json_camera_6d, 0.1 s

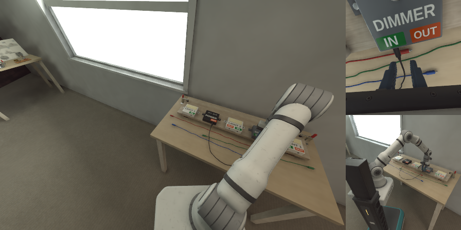R 571 160 783, -13 82 56, 80 42 -44, 25. Base. Camera 1551, 0 -71 -70
{"arm": {"position": [0.571, 0.160, 0.783], "rotation": [0.593, -0.392, 0.703, 0.795, 0.422, -0.436], "gripper": 0.025}, "base": [0.000, 0.000, 0.000]}

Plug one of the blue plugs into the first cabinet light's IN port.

{"arm": {"position": [0.571, 0.177, 0.763], "rotation": [0.824, -0.270, 0.498, 0.551, 0.584, -0.596], "gripper": 0.025}, "base": [0.000, 0.000, 0.000]}
